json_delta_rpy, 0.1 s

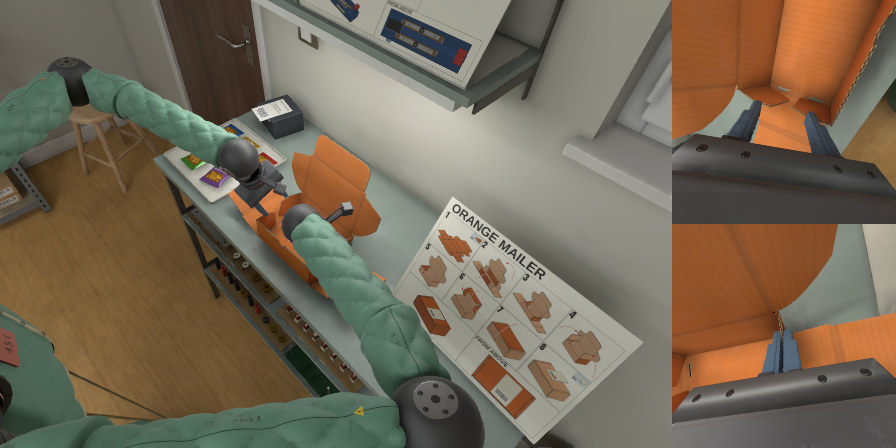R 800 -112 68, 57 0 -82, 0 -100 0, 2. L 747 99 94, 34 1 -94, -94 0 -34, 61. Base. Camera 334 -595 948, 43 47 -77, 74 -68 0

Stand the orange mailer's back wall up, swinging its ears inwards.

{"right": {"position": {"x": -4.6, "y": 0.1, "z": -1.9}, "rotation": {"roll": 0.0, "pitch": -4.5, "yaw": 0.2}, "grip": 0.00}, "left": {"position": {"x": 0.1, "y": 0.0, "z": 0.0}, "rotation": {"roll": -0.1, "pitch": 0.3, "yaw": -0.1}}}
